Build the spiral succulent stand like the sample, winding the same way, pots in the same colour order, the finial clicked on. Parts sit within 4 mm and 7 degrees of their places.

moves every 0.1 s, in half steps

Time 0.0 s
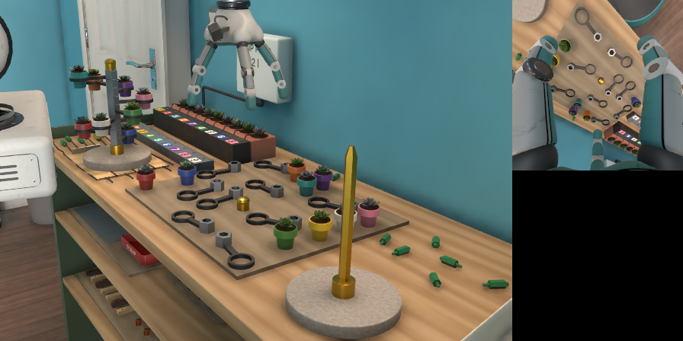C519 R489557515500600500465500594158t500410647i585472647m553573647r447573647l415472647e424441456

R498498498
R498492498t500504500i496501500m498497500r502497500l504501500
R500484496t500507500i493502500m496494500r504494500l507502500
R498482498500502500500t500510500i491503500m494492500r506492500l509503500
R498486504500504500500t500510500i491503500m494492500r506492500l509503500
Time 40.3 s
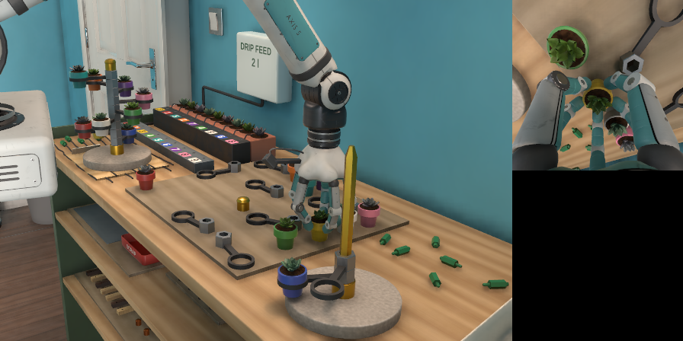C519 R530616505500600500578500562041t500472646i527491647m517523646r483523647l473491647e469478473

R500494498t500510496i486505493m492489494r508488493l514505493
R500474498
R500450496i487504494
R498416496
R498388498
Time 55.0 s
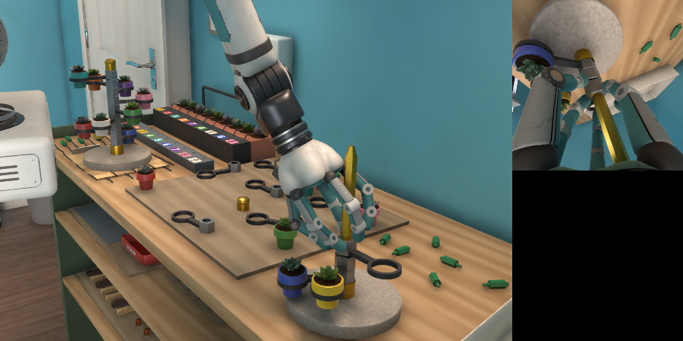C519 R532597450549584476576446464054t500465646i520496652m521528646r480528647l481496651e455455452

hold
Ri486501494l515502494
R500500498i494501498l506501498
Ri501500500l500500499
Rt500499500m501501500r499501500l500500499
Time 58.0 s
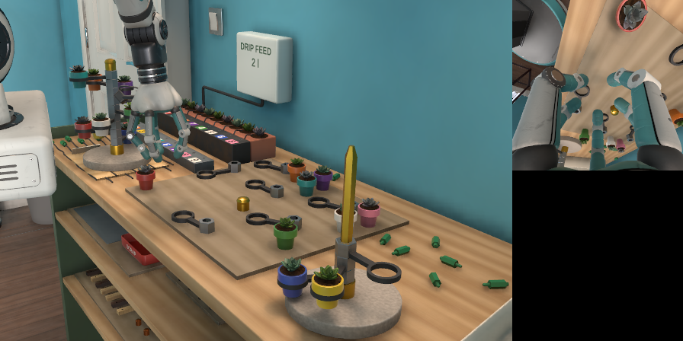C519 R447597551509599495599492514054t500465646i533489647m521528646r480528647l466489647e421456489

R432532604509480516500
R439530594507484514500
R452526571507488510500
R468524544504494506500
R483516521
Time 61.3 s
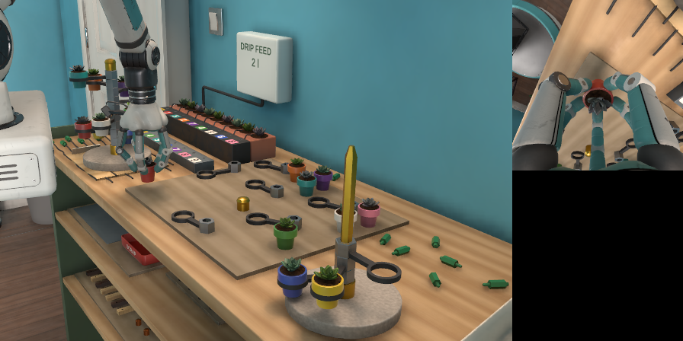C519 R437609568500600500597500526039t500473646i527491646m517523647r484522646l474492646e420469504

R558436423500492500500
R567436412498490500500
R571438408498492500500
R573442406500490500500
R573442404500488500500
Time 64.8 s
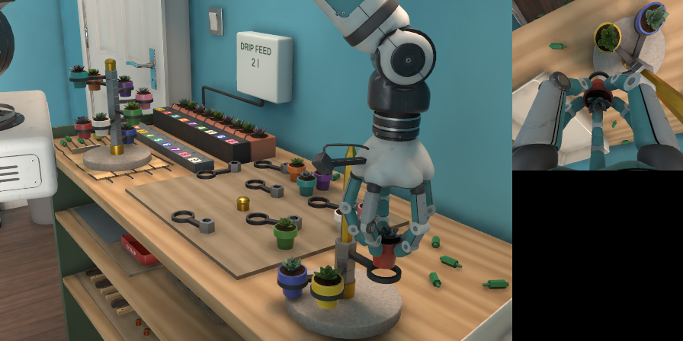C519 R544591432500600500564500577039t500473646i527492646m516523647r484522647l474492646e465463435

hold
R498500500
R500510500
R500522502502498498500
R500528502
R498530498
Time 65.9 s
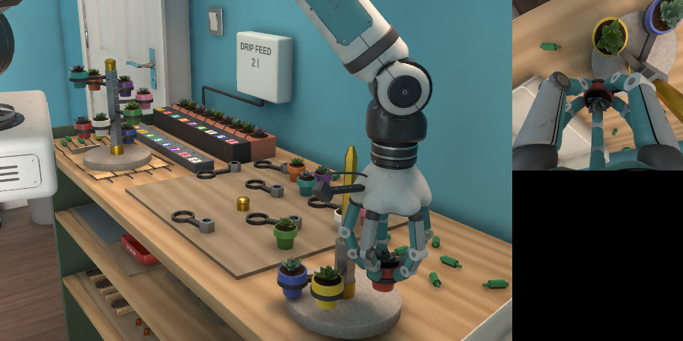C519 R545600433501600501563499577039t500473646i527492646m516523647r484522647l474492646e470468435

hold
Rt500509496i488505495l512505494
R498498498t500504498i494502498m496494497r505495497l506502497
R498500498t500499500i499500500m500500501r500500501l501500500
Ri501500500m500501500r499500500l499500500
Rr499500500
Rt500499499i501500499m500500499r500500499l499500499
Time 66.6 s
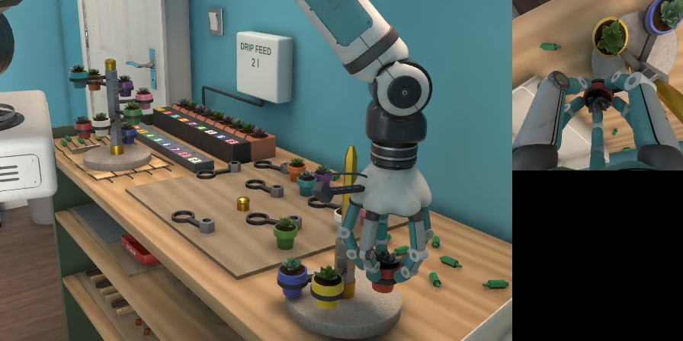C519 R544600432501600501563499577043t500471647i528491647m518524647r482524647l473491647e470468435

Rt500498500m501501500r499501500l499500500
Rt500494500i505498500m503504500r497505500l495498500
R498482500i505498500l495498500
R498458500
R498426500i501499500
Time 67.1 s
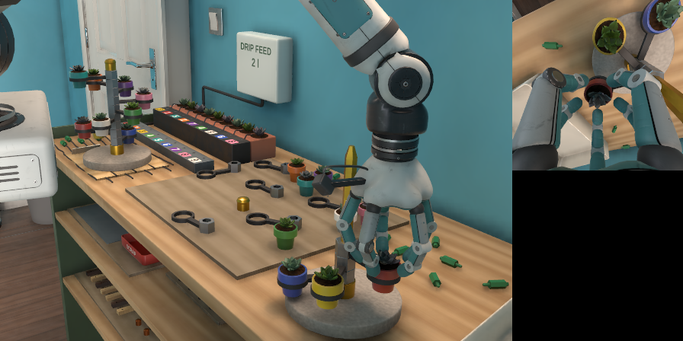C519 R545596432501600501563499577053t500465646i533489646m520528647r480528647l468490646e468466435

R498394500l499500500
R498374500
R498368498l499500500
R498366500500498500500
R496366502500494500500
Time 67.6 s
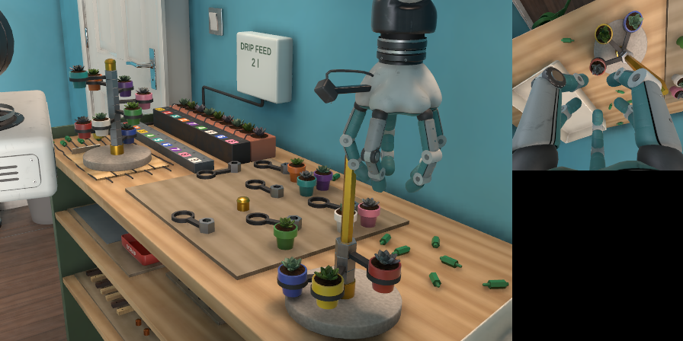C519 R544563433501600501563498578054t500465646i533489646m521528647r479528647l467489646e453453435

R489378511500490502500
R479394521500488502500
R466424538500486500500
R453460553500486500500
R442498565500484502500
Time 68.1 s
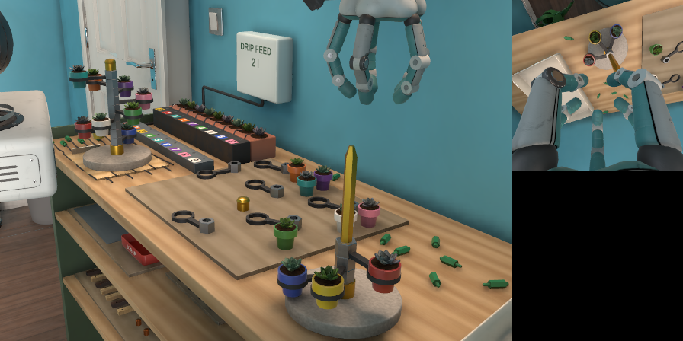C519 R537539441501600501553499585054t500465646i533489646m521528647r479528647l467489646e440445438

R434530576500480502500
R431554582500476500500
R429568582500472500500
R426574580500472500500
R428576578502472500500
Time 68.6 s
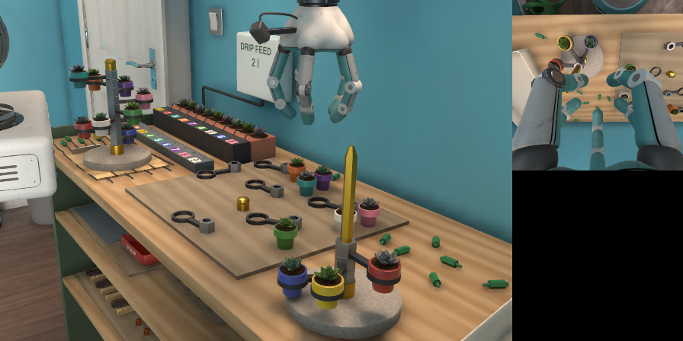C519 R521552461501600500535500594054t500465646i533489646m521528647r479529647l467489646e431442444

R430578578502470502500
R430578578500470502500
R430578578500472500500
R430578578502472500500
R428578576502474500500
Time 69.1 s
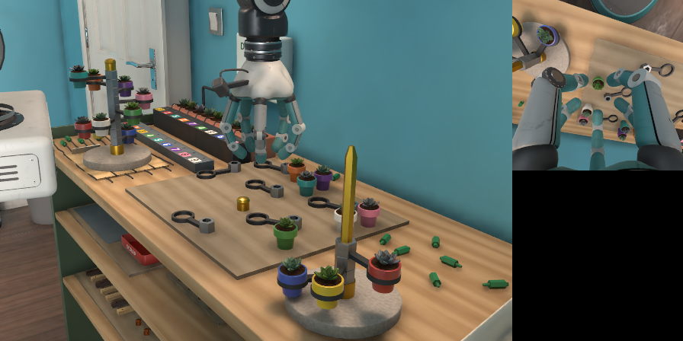C519 R502574483500600500508500600054t500465646i533489646m521528647r479529647l467489646e433444453

R430578576502474500500
R430578578502476500500
R430578578500478500500
R436574574500480500500
R444568565502484502500
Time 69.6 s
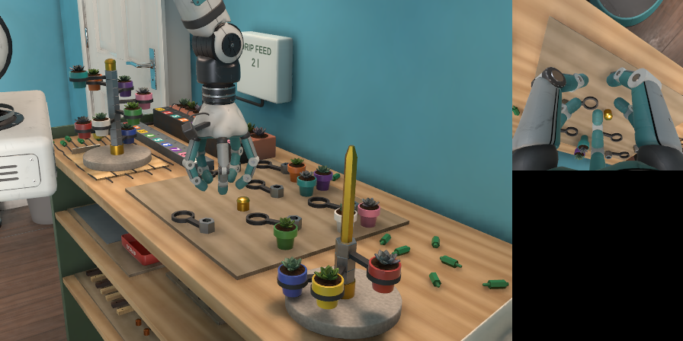C519 R481598507501600499483501599054t500465646i533489646m521528647r479529647l467489646e438451470

R457554547502490502500
R474540528502494500500
R487522513
hold
R500498498
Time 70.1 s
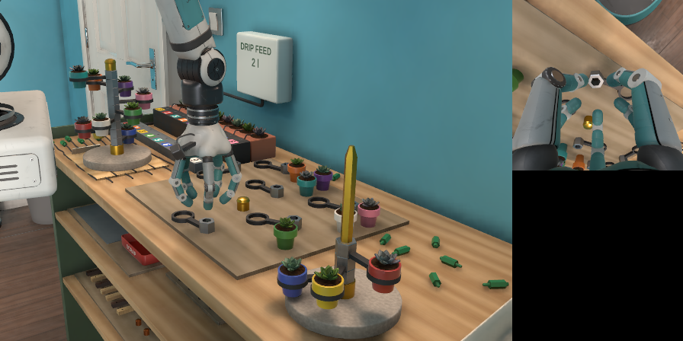C519 R474608515500600499478501597054t500465646i533489646m521528647r479529647l467489646e440456478

hold
hold
R498510498
R498526498
R498536498
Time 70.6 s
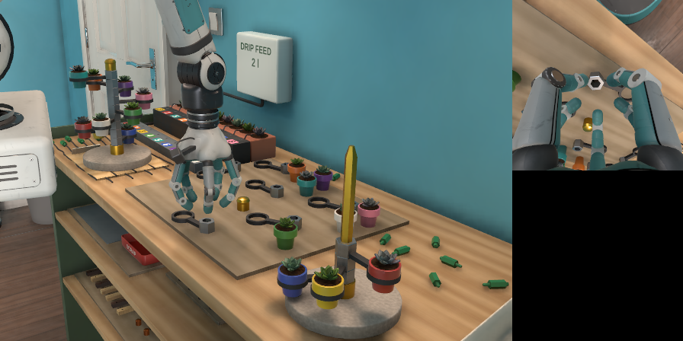C519 R474610515500600500478500597054t500465646i533489646m521528647r479529647l467489646e442458480

R500538498
R500534496
R498526496
R498514498
hold
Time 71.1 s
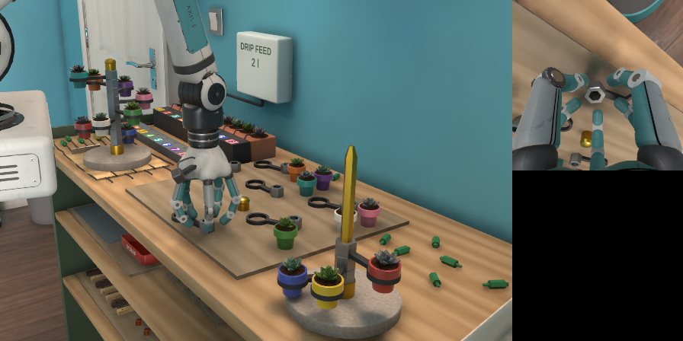C519 R474620515500600500478500597054t500465646i533489646m521528647r479529647l467489646e446464484

R500498498
hold
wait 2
Ri488504501l512504501
Ri489504502l511503502
Ri489504501l511503501
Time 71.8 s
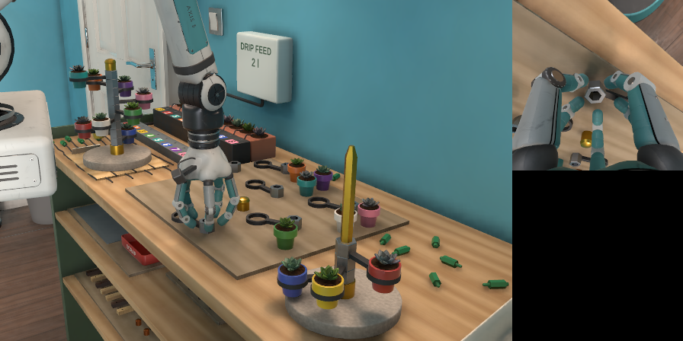C519 R474620515500600500478500597054t500465646i526491648m521528647r479529647l474492648e446464484

Ri489504500l511503500
Ri488504499l512504499
Ri487504497l512504498
Ri486503496l513504497
Ri483502494l516503495
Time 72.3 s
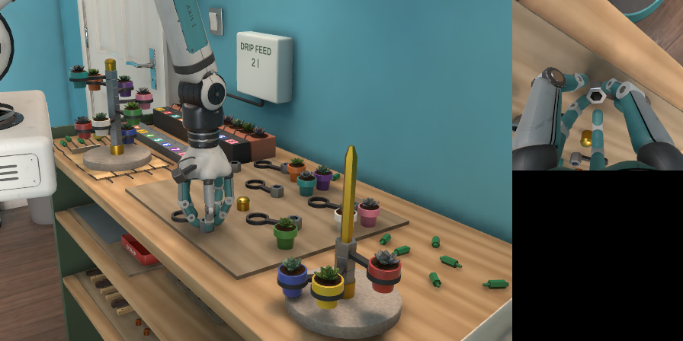C519 R474619515500600500478500597054t500465646i520496650m521528647r479529647l480496651e446464484

hold
Ri483501494l516501495
Rl516501494
hold
R498500498
R500480496500504500500
R503456490500510500500
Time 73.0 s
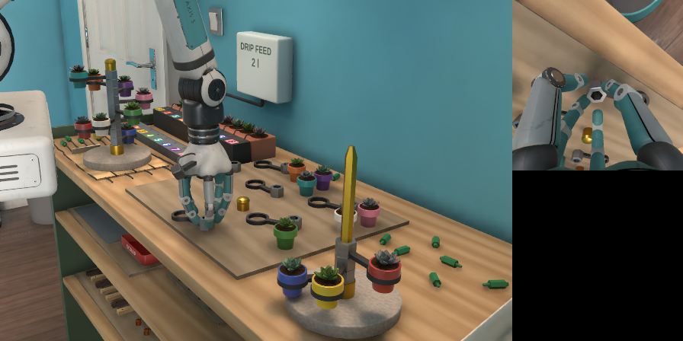C519 R475616515500600500480500598054t500465646i519496652m521528647r479529647l480496652e445462483

R517422477500526500500
R530400462500542500500
R538394456502556500500
R539398452500564500500
R545404447500568500500
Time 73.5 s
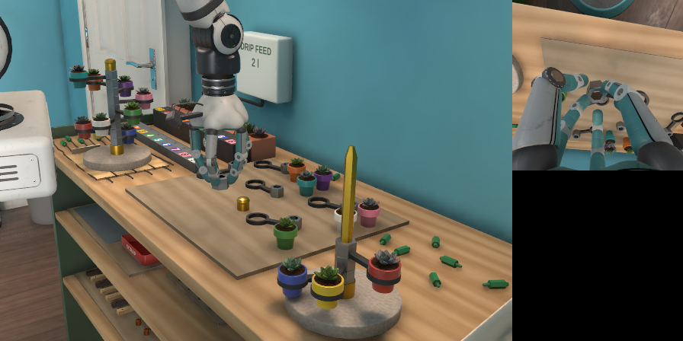C519 R484590504500600500527500596054t500465646i519496652m521528647r479529647l480496652e436448466

R551414441500570500500
R557424437500572502500
R558430433498574502500
R560438430498574500500
R562444428498574498500
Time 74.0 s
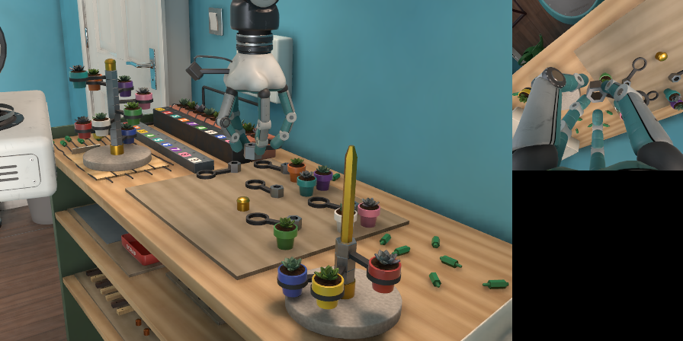C519 R500571487500600500583500556054t500465646i519496652m521528647r479529647l480496652e430443452

R564448424500574500500
R566450422500574500500
R570454420498574500500
R571456418498570500500
R571454416500566498500
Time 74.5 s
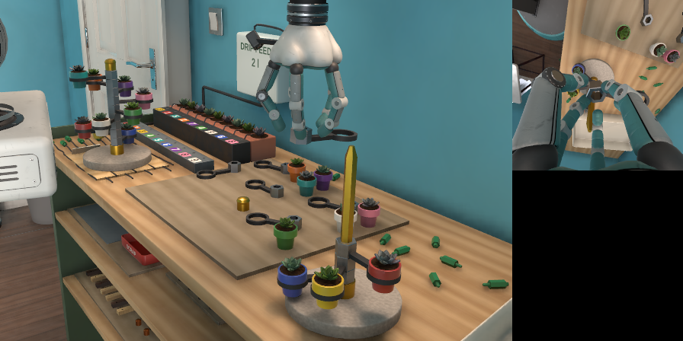C519 R519558465499600500600501490054t500465646i519496652m521528647r479529647l480496652e434443446

R571454418500560498500
R564462426498546500500
R553472439498532500500
R534486460500520498500
R517498477500510498500
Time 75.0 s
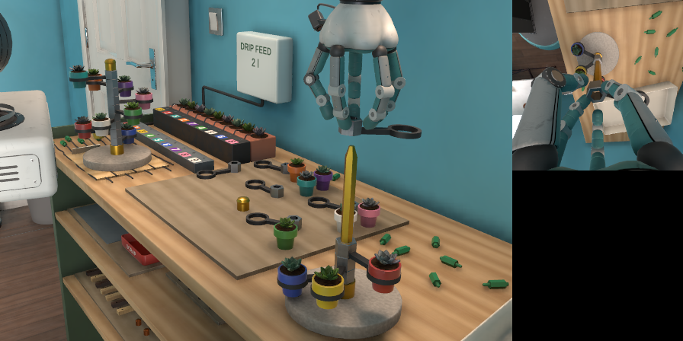C519 R533551450500600500591501458054t500465646i519496652m521528647r479529647l480496652e441446441

hold
hold
R498498500
hold
hold
R498506500498502496500
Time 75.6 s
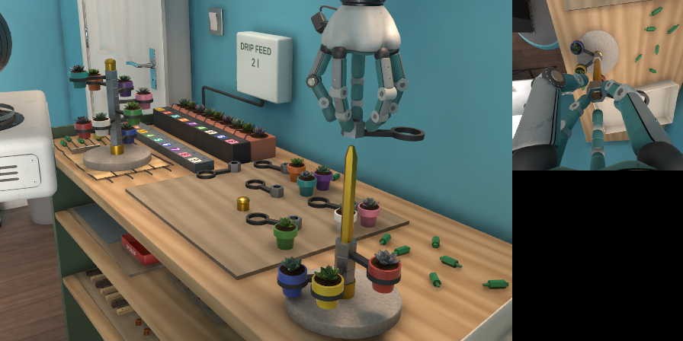C519 R534551449500600500590500457054t500465646i519496652m521528647r479529647l480496652e441446441

R498516500496502492500
R496522500496502494500
R498528498496502496500
R498532498
R498534500
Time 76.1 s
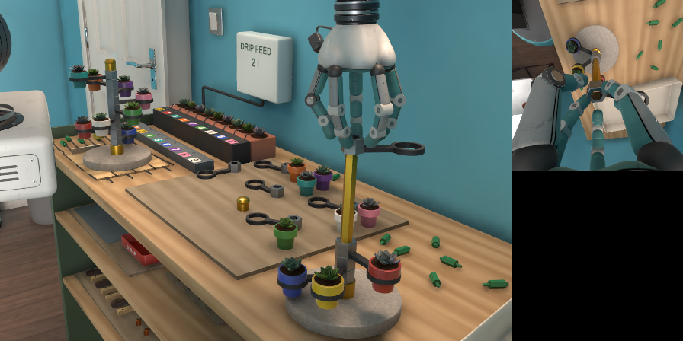C519 R534558449504600496589495455054t500465646i519496652m521528647r479529647l480496652e442446442

R496538500498500492500
R494542498493500484500
R494536498489500479500
R494532498487500475500
R494532500487498475500
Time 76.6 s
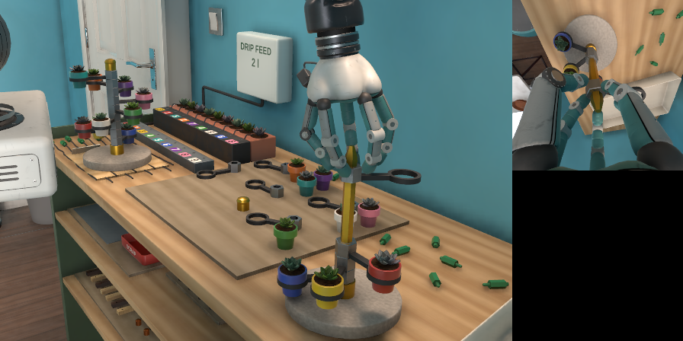C519 R534569449519598489587478456054t500465646i520495652m521529647r479529647l480495652e441446444

R494530498489498477500
R494530498489500475500
R494530498489500475500
R494530500489500479500
R494530498489500481500
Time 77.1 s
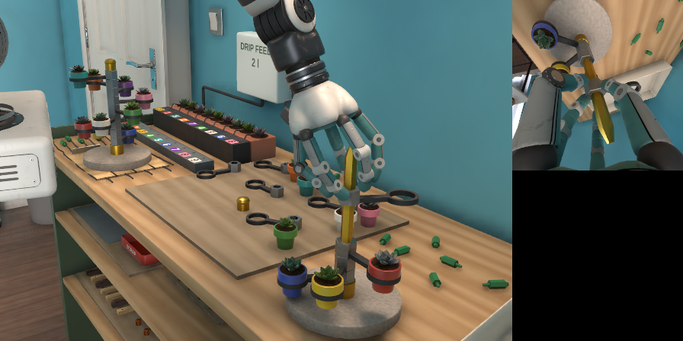C519 R533577450540589479580455460054t500465646i520495652m521529647r479529647l480495652e441446447

R496536500491500482500
R496546500495500488500
R498550498498500492500
R498546496
R498532496
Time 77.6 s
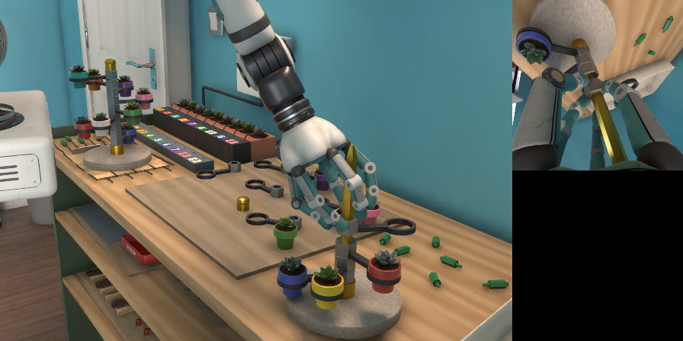C519 R533589450548584475576446463054t500465646i520495652m521529647r479529647l480495652e449451451

hold
R498500498
hold
hold
R500500496i490501496l509501497
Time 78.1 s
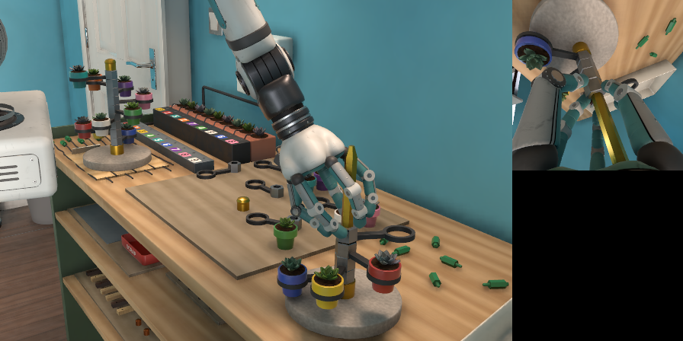C519 R533592450548584475575446463054t500465646i520495652m521529647r479529647l480495652e451452451

Ri499500500l501500500
Ri501500500l499500500
R498498498t500499500m501501500r499501500
Rt500498500i500500499m501502500r499502500
Rt500497500i500500499m501502500r499502500l499500499
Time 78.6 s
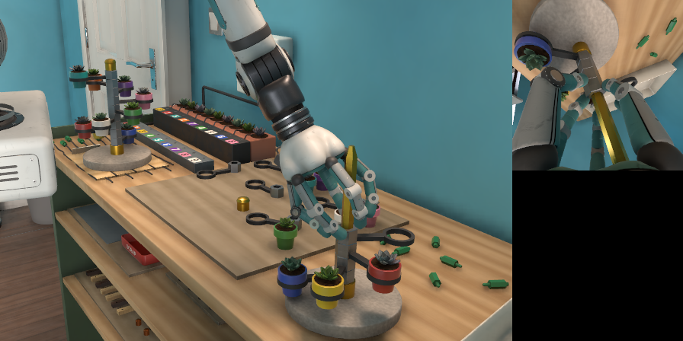C519 R533592450548584475575446463057t500464646i522495652m521530647r479530647l478495652e451452451

Rt500495500i504498499m503504500r497504500l496498499
R498484498t500495500i503498496l498498497
R498460498t500497500i502498496m501501500r499502500l498498496
R498426498t500501500i502498496r500499499l498498496
R500392498i504498498m499498499r501498499l495498497
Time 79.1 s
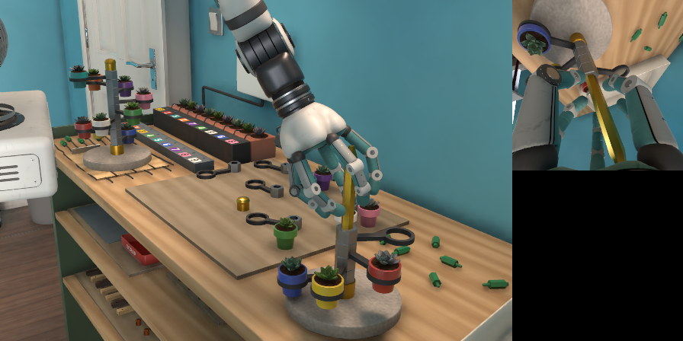C519 R533583450548584475575446463064t500459646i524493648m523532647r477532647l477493648e444448449

R500378500500498502500t500503500i507497499m498498499r502498499l493497499
R500380502498492506500i509497500m498497500r502498500l491497500
R500390506497488510500t500503500m498497500r502497500
R503404518497484512500t500503500
R506426536497480514500i501500500
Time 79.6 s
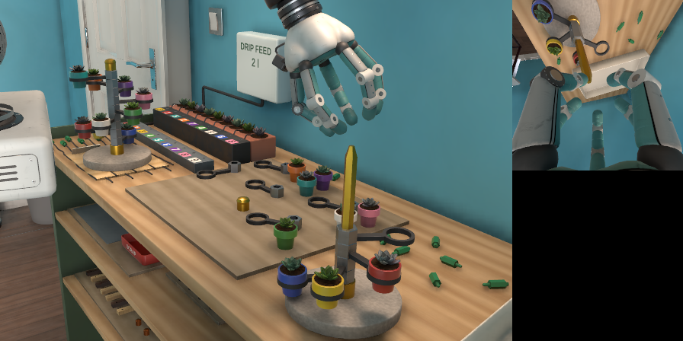C519 R533551453545587478582451472055t500464646i533489647m521529647r479529646l467489647e424440444

R509462554497478514500
R512502569497476516500
R515546583497470518500
R517576589497462522500
R517590589499456524500
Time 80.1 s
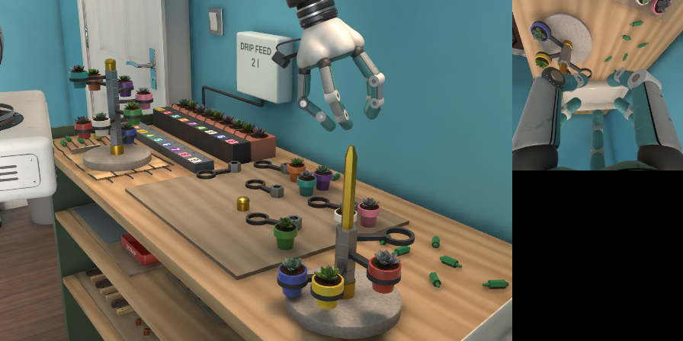C519 R537560475533593487594467500054t500465646i533489647m521528647r479528646l466489647e435444450

R515594587501454522500
R515598585503454520500
R515598583505456520500
R515598585507458518500
R515598583507460516500
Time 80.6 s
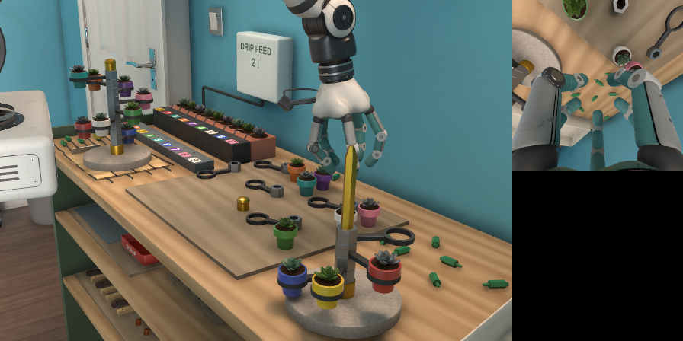C519 R541587500517599500591484538054t500465646i533489647m521528647r479528646l466489647e456460463

R512592577507466512500
R510582566506474508500
R506560544504484504500
R503540524502492502500
R502518508
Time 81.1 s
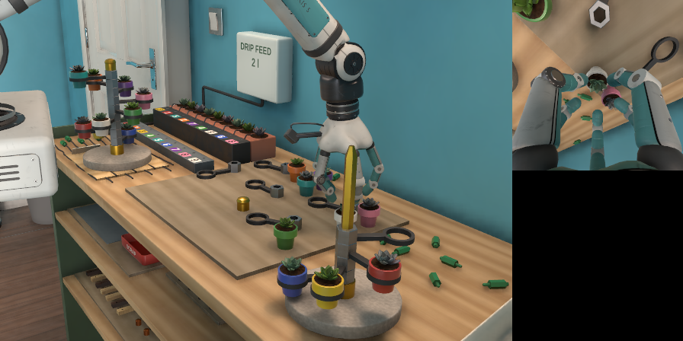C519 R543605514510599505584489554054t500465646i533489647m521528647r479528646l466489647e467476473

hold
hold
hold
hold
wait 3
R498514496
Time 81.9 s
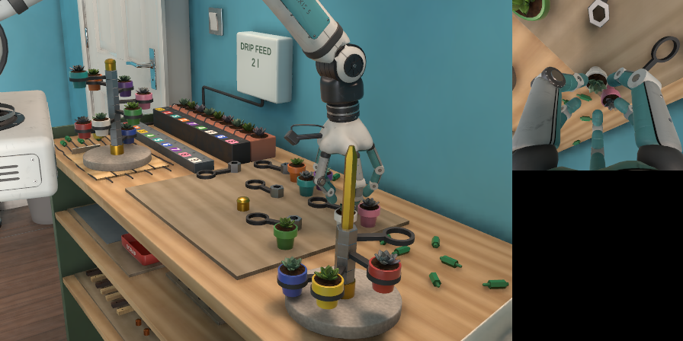C519 R543605514511599505584488553054t500465646i533489647m521528647r479528646l466489647e468477473

R498532496
R500540498
R500538498
R498530498
R498520498
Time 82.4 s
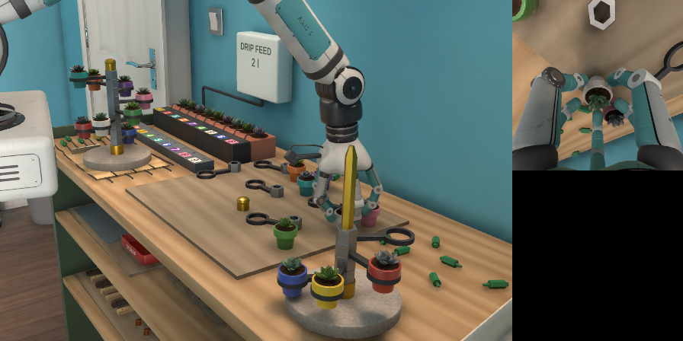C519 R543615514510599505584488553054t500465646i533489647m521528647r479528646l466489647e471483475

R498510498
hold
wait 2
Rt500503500i496501500m498497500r502498500l504501500
Rt500507500i493502500m496494500r504495500l507502500
Rt500509500m494492500r505493500l505502500
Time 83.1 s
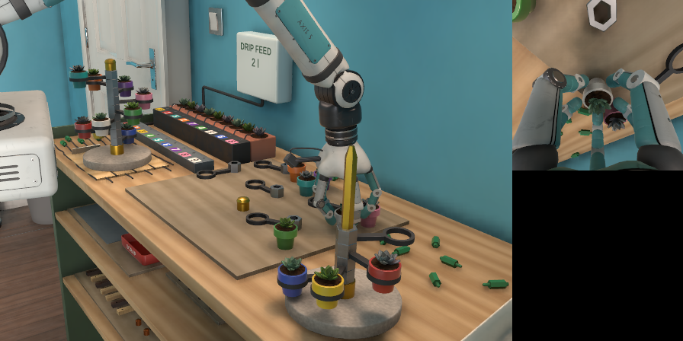C519 R543616514511599505584488553051t500466646i532490647m520527647r480527646l468490647e471484475

Rt500505500i495502500m497496500r502497500l506502500
Rt500499500i495502500m500500499l506502500
R500498496t500504498i494502497m497495497r503496498l506502497
Rt500508497i490503495m493490495r506491496l510503495
Rt500510496i486504493m491487494r508488494l514504493
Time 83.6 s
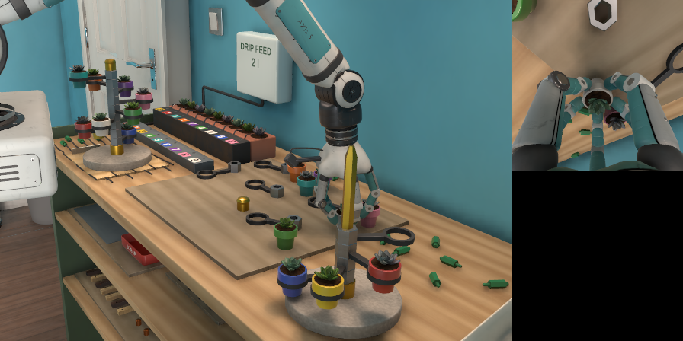C519 R543616514511599505584488553041t500472646i526492647m517523646r483523646l473491647e471484475

R498484498l514504493
R498458498m492489494
R502430492500490500500i487505494r507490495
R507404482500474500500
R516398459498458502500
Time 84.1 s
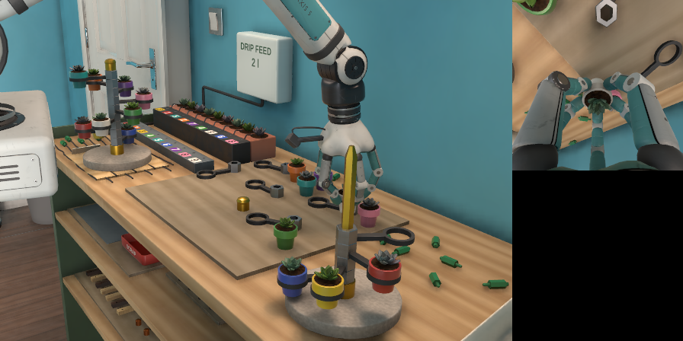C519 R544603512510599506578488561040t500472646i526491646m516522646r483523646l474491646e467475472

R526410432498444504500
R535430412498434504500
R536448402498428502500
R532464396498426500500
R526474392500424500500
